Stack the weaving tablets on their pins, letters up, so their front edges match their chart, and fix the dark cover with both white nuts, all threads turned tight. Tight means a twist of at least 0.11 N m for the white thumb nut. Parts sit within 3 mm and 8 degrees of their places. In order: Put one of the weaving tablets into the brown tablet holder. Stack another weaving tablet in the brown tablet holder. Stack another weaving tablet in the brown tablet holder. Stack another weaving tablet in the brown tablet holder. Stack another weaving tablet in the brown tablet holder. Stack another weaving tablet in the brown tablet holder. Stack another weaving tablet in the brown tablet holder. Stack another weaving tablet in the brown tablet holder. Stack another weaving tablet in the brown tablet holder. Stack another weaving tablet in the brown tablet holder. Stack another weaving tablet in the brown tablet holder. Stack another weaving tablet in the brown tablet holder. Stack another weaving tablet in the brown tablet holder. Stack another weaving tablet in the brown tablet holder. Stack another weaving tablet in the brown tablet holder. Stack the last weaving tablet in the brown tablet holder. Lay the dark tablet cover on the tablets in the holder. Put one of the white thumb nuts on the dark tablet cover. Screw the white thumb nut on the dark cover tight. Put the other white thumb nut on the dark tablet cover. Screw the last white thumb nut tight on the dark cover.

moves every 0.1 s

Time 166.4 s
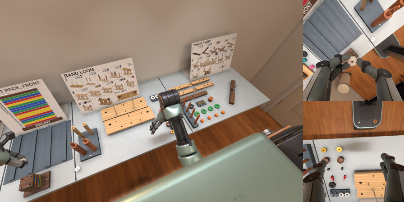C553 R520662327500600500407500463126t500425646i512574647m488574647e545630257 L371641278501600505596501472013t500515645i512484646m488485646e385603200

L486514486495441498500
L487516487496440499500
L489518489497442500500
L491520491499446500500
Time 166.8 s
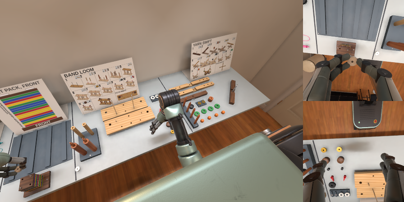C553 R520662328500600500407500463126t500425646i512574647m488574647e546630257 L366648273500600500586500551013t500515645i512484646m488485646e385602198

L494521493500449500500
L496521494500452501500
L498519496500456501500
L499516498500460500500
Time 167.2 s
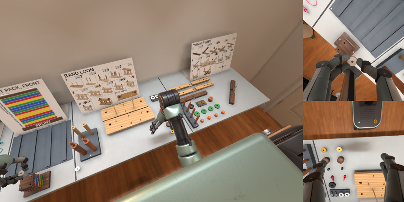C553 R520662328500600500407500463126t500425646i512574647m488574647e545630257 L363657272500600500537500593013t500515645i512484646m488485646e387604196

L500513498500463500500
L501509499500465500500
L501504499500475501500
L502501499500488501500
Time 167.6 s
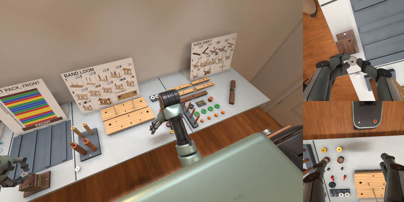C553 R520662328500600500407500463126t500425646i512574647m488574647e545630257 L363661271500600500496500600013t500515645i512484646m488485646e389606196

L502499499500497500500
hold
hold
L498506500
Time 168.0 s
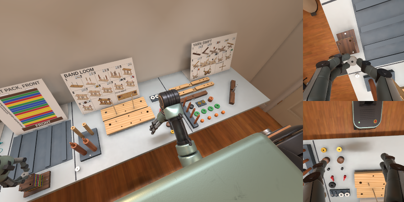C553 R520662328500600500407500463126t500425646i512574647m488574647e545630257 L363661271500600500495500600013t500515645i512484646m488485646e389606196

L496513500
L496517500
L497515499
L499511499
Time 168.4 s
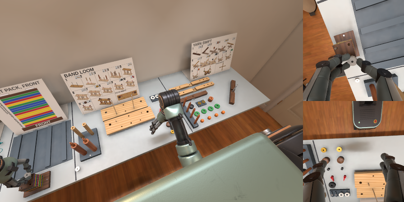C553 R520662327500600500407500463126t500425646i512574647m488574647e545630257 L361668271500600500495500600013t500515645i512484646m488485646e392609198

L500505499
L501503500
L502502500
L502502499
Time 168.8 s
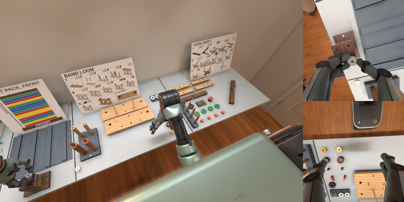C553 R520662328500600500407500463126t500425646i512574647m488574647e545630257 L361670271500600500495500600013t500515645i512484646m488485646e393610198

L501502499500503500500
L501501499500522500500
L502500499500543500500
L502500499500556500500
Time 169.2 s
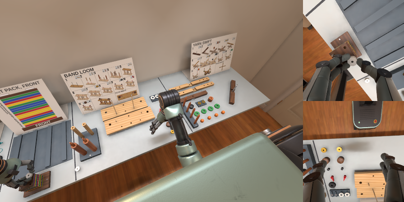C553 R520662328500600500407500463126t500425646i512574647m488574647e545630257 L361670271500600500533500594013t500515645i512485646m488485646e393610199

L502499499500559500500
L502499499501559500500
L502500499501558500500
L501499499500559500500
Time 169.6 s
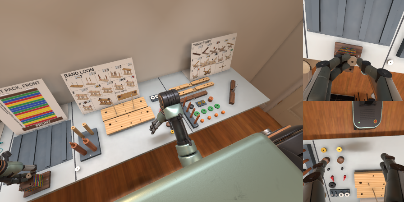C553 R520662328500600500407500463126t500425646i512574647m488574647e545630257 L361670271500600500592500540013t500515645i512485646m488485646e393610198

L501499499500559500500
L501500499500559500500
L501500499500559500500
L501499499500559500500
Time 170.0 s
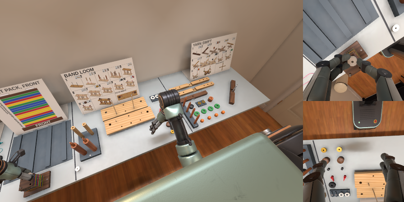C553 R520662328500600500407500463126t500425646i512574647m488574647e545630257 L361670271500600500592500460013t500515645i512485646m488485646e393610198

L500499499500559500500
L500500500500559500500
L501499500500559500500
L501499500500558500500
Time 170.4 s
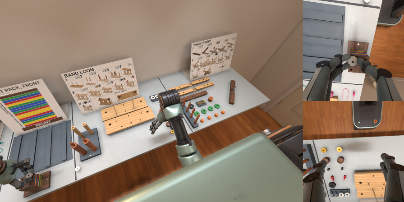C553 R520662328500600500407500463126t500425646i512574647m488574647e545630257 L361670271500600500533500406013t500516645i512485646m488485646e393610198

L501500500500559500500
L501499500500559500500
L501499500500559500500
L501499501500559500500
